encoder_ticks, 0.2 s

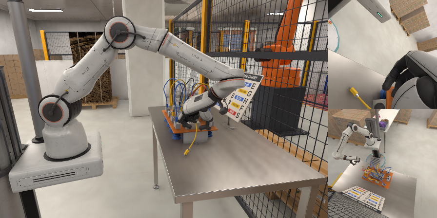R joints 19 38 81 -110 -116 42, 602 -49 1029, 25 34 -91, -79 62 2, 17, tips 24 40 155, 24 94 156, 9 62 105, -14 57 94, -31 56 85. Torso joints 588. Base. Camera 199 -790 1368, 31 91 -28, 95 -32 -1
2263,2477,2964,794,732,2530,17,24,40,155,24,94,156,9,62,105,-14,57,94,-31,56,85,588,0,0,2048

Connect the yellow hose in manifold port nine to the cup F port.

2280,2420,3118,771,926,2474,17,24,40,155,24,93,156,9,62,105,-14,57,94,-30,56,84,588,0,0,2048
